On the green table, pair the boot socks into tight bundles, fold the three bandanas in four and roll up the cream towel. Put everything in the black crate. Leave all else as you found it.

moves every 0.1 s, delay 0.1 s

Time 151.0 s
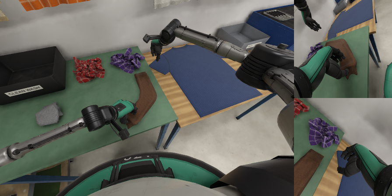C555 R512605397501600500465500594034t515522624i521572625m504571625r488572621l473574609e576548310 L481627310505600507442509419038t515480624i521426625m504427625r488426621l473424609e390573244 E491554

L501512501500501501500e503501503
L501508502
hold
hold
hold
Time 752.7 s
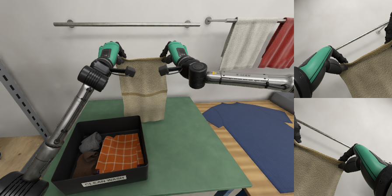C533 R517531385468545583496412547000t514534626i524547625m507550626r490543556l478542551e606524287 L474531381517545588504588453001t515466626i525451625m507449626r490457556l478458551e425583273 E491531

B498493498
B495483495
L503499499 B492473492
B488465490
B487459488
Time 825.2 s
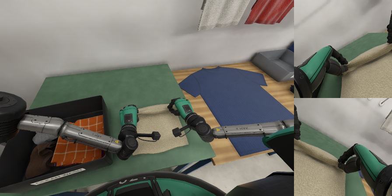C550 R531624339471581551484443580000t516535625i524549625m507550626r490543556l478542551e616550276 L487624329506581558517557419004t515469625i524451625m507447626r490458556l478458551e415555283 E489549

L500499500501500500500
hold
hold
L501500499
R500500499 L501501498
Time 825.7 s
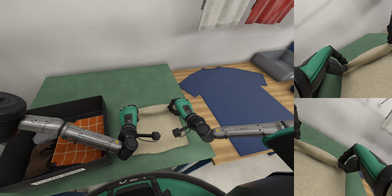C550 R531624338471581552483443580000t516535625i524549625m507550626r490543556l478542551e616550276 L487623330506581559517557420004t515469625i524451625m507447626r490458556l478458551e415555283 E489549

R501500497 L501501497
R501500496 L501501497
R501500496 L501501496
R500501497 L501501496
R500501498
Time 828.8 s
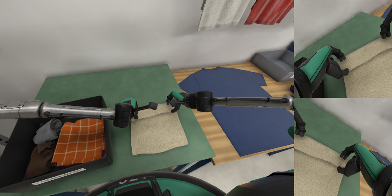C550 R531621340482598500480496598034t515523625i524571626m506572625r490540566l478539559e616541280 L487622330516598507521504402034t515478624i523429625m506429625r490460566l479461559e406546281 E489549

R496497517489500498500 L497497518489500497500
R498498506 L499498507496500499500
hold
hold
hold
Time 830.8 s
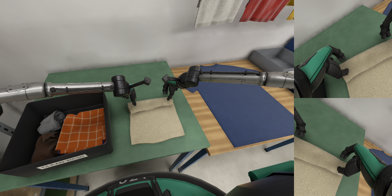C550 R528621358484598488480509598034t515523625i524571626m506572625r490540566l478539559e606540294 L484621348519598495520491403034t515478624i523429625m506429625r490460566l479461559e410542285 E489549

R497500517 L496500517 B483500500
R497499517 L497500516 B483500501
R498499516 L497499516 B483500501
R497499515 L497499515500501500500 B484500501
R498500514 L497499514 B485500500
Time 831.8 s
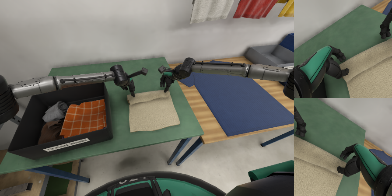C550 R525621372484598488480509598034t515523625i524571626m506572625r490540566l478539559e598542301 L481621363519598494520491402034t515478624i523429625m506429625r490460566l479461559e416544287 E489549

R499500505 L499500504 B495500500
R500500503
hold
L500500501
hold
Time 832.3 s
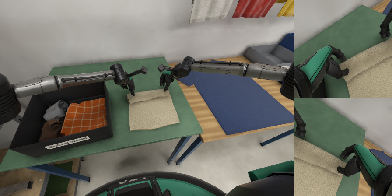C550 R525621373484598488480509598034t515523625i524571626m506572625r490540566l478539559e597542301 L481621364519598495520491402034t515478624i523429625m506429625r490460566l479461559e417544287 E489549

hold
hold
R500504504498500500500t500497500i500503500m500503500 L500504505499500499500t500503500i500497500m500497500
R499509509497501500500 L499509510497500499500
R499514508m500502500 L499514509
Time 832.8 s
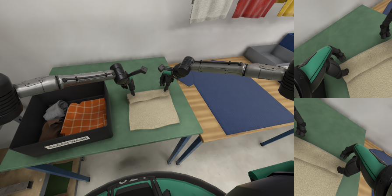C550 R525622375484598486480510597037t515521625i524573626m506573625r490540566l478539559e596542302 L481622366520598494519490402037t515479624i523427626m506427625r490460566l479461559e417544287 E489549

R500515504499500499500 L500515504
R500513500 L500513500
R500510499500500500500 L500510498
R500508499 L500508499
R500506500 L500506500
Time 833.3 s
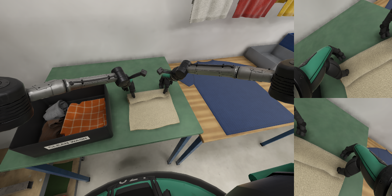C550 R525628376484598485481512597039t515520624i524574626m506574625r490540566l478539559e593545303 L481628367520598492519488403040t515481624i523426626m506426625r490460566l479461559e421548288 E489549

R500504500 L500504500
Rt500499500
hold
hold
R500502499t500504500i500495500m500496500 L500501500499500499500t500496500i500504500m500504500
R500503499i500494500m500495500 L500501499t500495500i500505500m500505500
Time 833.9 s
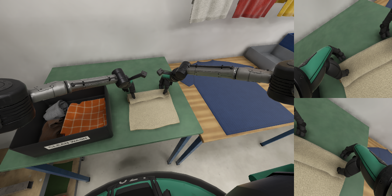C550 R524629376484598485481512597039t515520624i524574626m506574625r490540566l478539559e592546304 L481630367520598492519488403039t515480624i523426626m506426625r490460566l479461559e422549288 E489549

R500503498499500500500t500504500i500494500 L500501498499500499500t500495500i500505500
R500502497t500504500i500494500m500495500 L500500497499500500500t500495500i500505500m500505500
R500501497t500504500i500494500m500495500 L500500497i500505500m500505500
R501501496501500500500t500504500i500494500m500495500 L501499497501500500500t499496500i500505500m500505500
R501500496503500500500t501504500i500494500m500495500 L501499497503500500500t499496500i500506500m500505500
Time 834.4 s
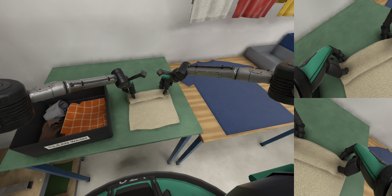C550 R524630375484597484481513597025t514525624i524564626m506566625r490540566l478539559e593546303 L481630366521597490519486403025t516474624i523434626m506434625r490460566l479461559e421549287 E489549

R501500495504500500500t500504500i500494500m500495500 L501499496504500501500t499496500i500506500m500505500
R501500495504500501500t500504500i500493499m500495500 L500499496504500501500t500496500i500506500m500505500
R501501495505500501500t500504500i500493499m500495500 L500499496505500501500t500495500i500506500m500505500
R502501495506500501500t500504500i500493500m500495500 L500499496506500501500t500495500i500506500m500505500e495498499
R502501495506500501500t500505500m500494500 L501500496506500502500t499495500i500507500m500506500
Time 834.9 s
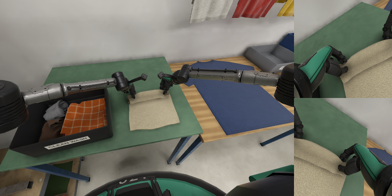C550 R525629373483598491480506598014t515529624i525556626m506560626r490540566l478539559e596546301 L481629364520598498519494402013t516469625i524442626m506440626r490460566l479461559e418549286 E489549

R501501496505500501500t500505500i499492499m500494500 L501499497505500501500t499494499i500507499m500507499
Rt500506500i499492498m500493499 Lt499493499i500508498m500507499
Rt500502500m500492499 L500501499501500500500i500507498m500508499
Rt500508498i498494498m499495498 L500501500t500498499m500508498
Rt501515496i497492497m499492496r500500498l501500499 Lm500507498
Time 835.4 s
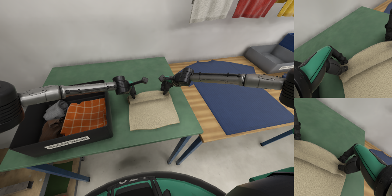C550 R525628372482598497480500598009t515529626i525551626m507555627r490540566l478539559e598547299 L481629363518598504519500402005t515467625i525449626m507445627r490460566l479461559e417549286 E489549

Rt502522494i496490496m499490495r500500497l501501497 Lt500489497i498504498m499506496r500500499
Rt502522493i496489496m499490495 Lt501482496i497506498m498508496r500500497l500500498
Rr500500497l501500497 Lt501478494i496508497m498509495
Rr500500497l500500498 Lr500500497l501500497
Rl500500498 Lt502480493i497510496m499510495r500500497
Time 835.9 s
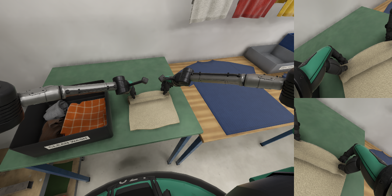C550 R525628372482598497480500598006t515531625i524551626m506554626r490540562l479539556e598547299 L481629363518598503519500402002t515466625i524449626m506447626r490460564l479461557e417549286 E489549

Rr500500497l500500498 Lr500500497l501499498
R501502498l500501498 L500500500r500500497l500500498
R501500498r500501497l500501498 L500498500r500500497l500500498
R502497498501500500500l500501498 L500495499501500501500l500500498
R502494497502501501500 L500492498502500501500r500499497l500499498
R502492495503501501500r500501499l500501499 L500491497503500501500l500499498
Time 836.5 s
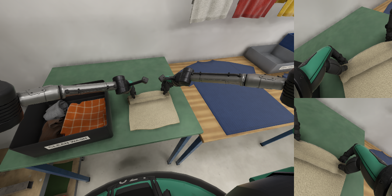C550 R525628372482598497480499598006t514532625i524551626m506554626r490541558l478541552e599546299 L482628363518598504519500402001t515465625i524450626m505448626r490460559l479460554e416548286 E489549

R502491494504500501500l500501499 L501490496505500501500
R502490494506500501500r500501499 L501490494506500502500r500499499l500499499
R502491493508500501500r500501499 L501490493508500502500l500499499
R502492492509500502500e511499490 L501492492509500502500r500499499
R502493491509500502500r499501499 L501494491509500501500r500499499e494500497
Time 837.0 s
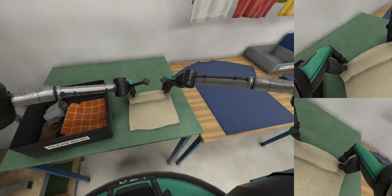C550 R526623369480598506481491598005t514532625i524550626m506554626r490542556l478542551e604546294 L482623361516598513519510402001t515465625i524450626m505448626r490459557l478459551e413547284 E489549

R502494491509500502500 L502495490509500501500
R502495490509500502500 L502494490509500502500r499499499
R503497489509500502500 L502497489509500502500
R502497488510500502500 L502497489509500502500
R502499488510500501500 L502499488509500502500
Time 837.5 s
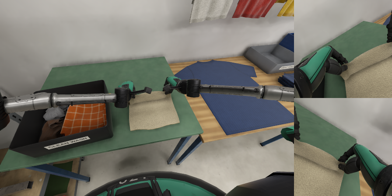C550 R527620365477595521482475595004t514533625i524550626m506554626r489543556l478542551e609547289 L483620357513595528519526405001t515465625i524450626m505448626r490457556l478458551e410548282 E489549

R502500488509500501500 L502500488509500502500
R502501488509499502500 L502501488509500502500
R503502488509499502500 L502502488509500502500e501507498
R503503487509500502500 L503503487509500502500e502507499
R502503488509500502500 L503503488509500501500
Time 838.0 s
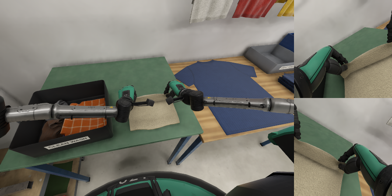C550 R528620360474590536482459589004t515533625i524550626m506554627r489543556l478542551e612550283 L484620351510590543517541410001t515465625i524450626m505448626r489457556l478458551e409552281 E489549

R502504488508500502500 L503505488508500501500
R502505488508500501500 L502505488508500502500
R502506489508500501500 L502506489508500502500
R501507491507500501500 L502506491507500501500
R501506493505500501500 L501506494505500501500
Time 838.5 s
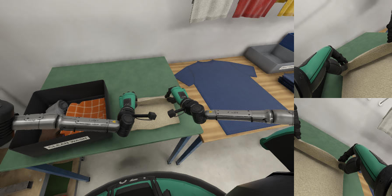C550 R529622354472583549484446583004t515533625i524550626m506554627r489543556l478542551e614553279 L485621346508583555516554417001t515464625i524450626m505448627r489457556l478458551e411557279 E489549

R501504495503500501500 L501504495503500501500
R501503497502499501500 L500502497502500500500
L500501499
hold
hold
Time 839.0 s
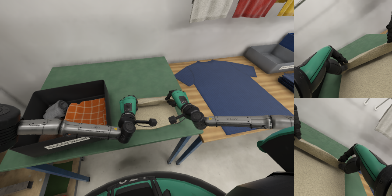C550 R529624352470579553484441579004t515533624i524550626m506554627r489543556l478542551e614555278 L485623344507580560516559420001t515464625i524450626m505448627r489457556l478458551e412560279 E489549

hold
R499498501498501500500 L500498501498499500500
R499497504496501499500 L499497503496499500500
R499495506494500498500 L499496506494500499500e498490503
R499494508492500498500 L498495507492500499500
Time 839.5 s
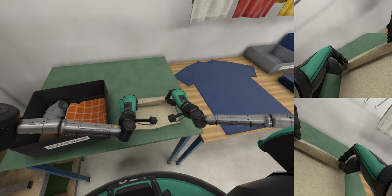C550 R529623353472582550485444582004t515533624i524550626m506554627r489543556l478542551e613554278 L485623344507582557516556419001t515464625i524450626m505448627r489457556l478458551e411559279 E489549

R498493509490500498500 L498494508490500498500
R498494511489500498500 L498495509489500498500
R497495511489500498500 L498496511489500498500
R497497512489500498500 L498498511489500498500
R498498512489500498500 L497498512489500498500
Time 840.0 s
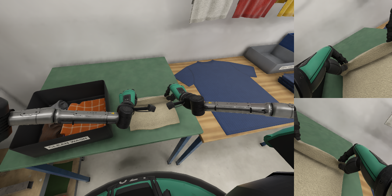C550 R528621357475590535483460590004t514533625i524549625m506554626r489543556l478542551e613551281 L484621349510590542518540410001t515465625i524450626m505448626r489457556l478458551e410554280 E489549

R498498513489500498500 L497498512489500498500
R498498513490500497500 L497498513490500498500e501488505
R497498513490500497500 L497498513490500498500
R497499512491500498500 L497499512490500498500
R498499510492500499500 L498499510492500498500
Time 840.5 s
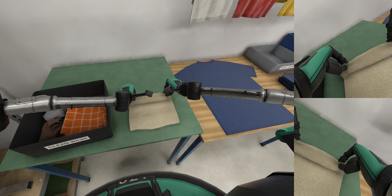C550 R527621363479596518481478596004t514532625i524549625m506554626r489543556l478542551e609548287 L483621354513596525519522404001t515465625i524450626m505448626r489457556l478458551e410549282 E489549

R499499507494500499500 L499499507494500499500
R499498505496500499500 L499498505496500499500
L499498503
R500499500499500500500
R500500500 L500500500
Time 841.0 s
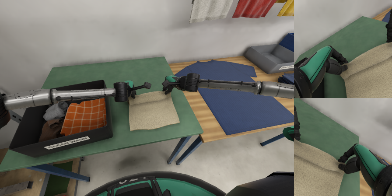C550 R526621366480597511481485597004t514532625i524549625m506553625r489543556l478542551e607547291 L483621357515597517519514403001t515465625i524450626m505448626r489457556l478458551e411547283 E489549

hold
R500500500
hold
R500500501 L500500501
R500500503 L499500502
R499500505e496497505 L499500505
R499500508 L498500508
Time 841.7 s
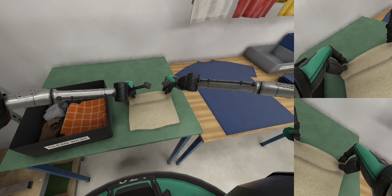C550 R526621367480597510481486597004t514532625i524548625m506553625r489543556l478542551e606547291 L482621358515597517519514403001t515465625i524450626m505448626r489457556l478458551e411547283 E489549

R498500510 L498501510
R498501510 L498501510
R498500511 L498501511
R498500511 L497500511
R498500511 L497500511e504496503
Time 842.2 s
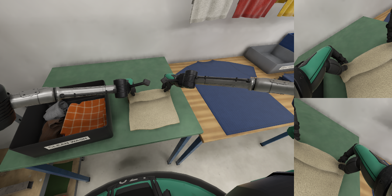C550 R525621372480597510481486597004t514532625i524549625m506553625r489543556l478542551e604546294 L482622363515597517519514403001t515465625i524450626m505448626r489457556l478458551e413548284 E489549

R498501512 L497500512
R498501512 L498500512
R498500510 L498501510
R499500508 L498500508
R499500506 L499500505
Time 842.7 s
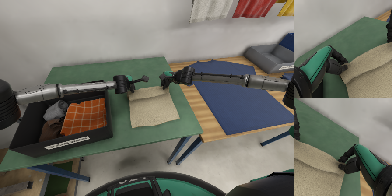C550 R524622377480597510481486597004t514532625i524549625m506553625r489543556l478542551e600547297 L480622369515597517519514403001t515465625i524450626m505448626r489457556l478458551e416547285 E489549

L500500503
hold
hold
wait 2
R500499499501500500500 L499499498501500500500
R501498497503499501500 L500498497503500500500
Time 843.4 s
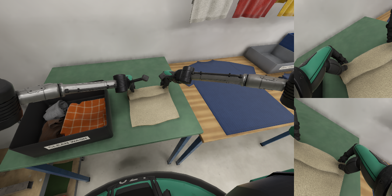C550 R524622378480597510481486597004t514532625i524548625m506553625r489543556l478542551e599547298 L480622370515597517519514403001t515465625i524450626m505448626r489457556l478458551e416547286 E489549

R501497494505499501500 L500497494505500501500
R502497492507500501500 L501497492507500502500
R502498491508500502500 L500497491508500502500
R502498490508500502500 L501497490509500501500
R502498490509500502500 L501498490509500502500
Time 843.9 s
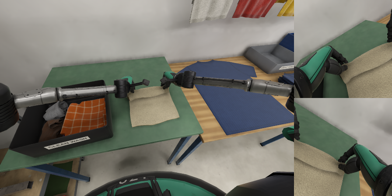C550 R525621376478596519481477595004t514532625i524549625m506553626r489543556l478542551e603549294 L480621367513596526519523405001t515465625i524450626m505448626r489457556l478458551e414549284 E489549

R502499490509500502500 L502499490509500502500
R502500489509499502500 L502499490509500502500e497505497
R502500490509499501500 L502500490509500502500e498505497
R502500489509500501500 L502500489509500502500e498506497
R502500489509500502500 L502500489509500502500
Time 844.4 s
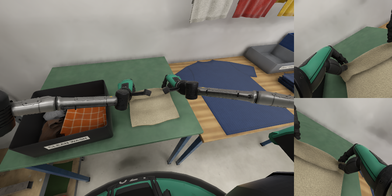C550 R525620372475591533481462590004t514533625i524549625m506554626r489543556l478542551e607553288 L481620363510591541518539409001t515465625i524450626m505448626r489457556l478458551e412552282 E489549

R502501488509500502500 L502501488509500502500
R502501488509500502500 L502502488509500502500
R502502488509500502500 L502503488508500501500
R502503488508500502500 L502503489508500501500
R502504489507500501500 L502504488507500501500
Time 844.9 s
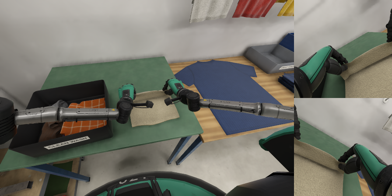C550 R526620366472584547483447583004t514533625i524549625m506554626r489543556l478542551e610557282 L482620357508584554516552416001t515465625i524450626m505448626r489457556l478458551e411556280 E489549

R502504489505500501500e502501495 L503504488506500501500
R502504489504500501500 L502504489504500501500
R502504489503500501500 L502504490503500501500
R502506489502499500500 L502506490502500501500
R502505490502500500500 L502506490
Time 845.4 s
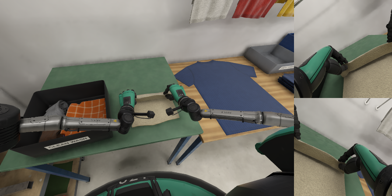C550 R527622361471579554484440579004t514533624i524550626m506554626r489543556l478542551e611559279 L483622352506579562515560422001t515464625i524450626m505448626r489457556l478458551e412560279 E489549

R502505491501500500500 L502505492501500500500e501502500
R501505493 L501504493
R501504495 L501503494
R501503496 L501502496
L500501498
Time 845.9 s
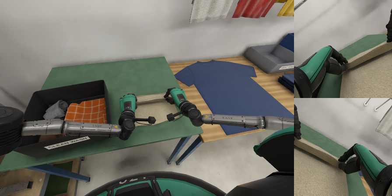C550 R528625357470578555484439578004t514533624i524550625m506554626r489543556l478542551e612559277 L484625348506578563515561422001t515464625i524450626m505448626r489457556l478458551e412562278 E489549

hold
hold
hold
R501500500t502516495i498493497m499493496r500500501l500500501 L500501499t501485495i498507498m501507496r500500501l500500501
R501501499501500501500t501504498i501507501m500503498r500499504 L501502498t500497498i500495500m501496498r500501504l501502502
R501502498t501492500i500517501m500515499r501498508l501499504 L501503498t500510500i500483501m501483499r501502508l500501504
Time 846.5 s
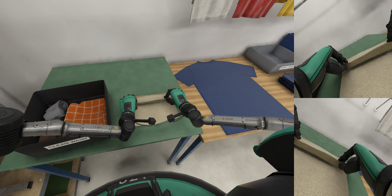C550 R528625356470578555484439578004t514534624i524551626m506555626r490543556l478542551e612559277 L484625347506578563515561422001t516465625i525450626m506447626r490458556l478458551e412562278 E489549

R501502498499500500500t500486500i501521500m500517499r500499505l501498505 L501502498499500500500t499515499i500479500m500481499r500501506l501502505
R501501498492500498500t500485500i499518498m500516499 L500501498492500498500t499515500i500480498m500483500
R500499498485501497500t500492500i499510499m500507500r500500502 L500499498485500497500t500508500i499489498m500492500r500500502l500500502
R499497498483501497500t500498500i499503499l500500502 L500498498483500497500i499496499m500498500r500500502l500500502e492486503
R500498498485500497500r500500502 L500498498485500497500r500500502
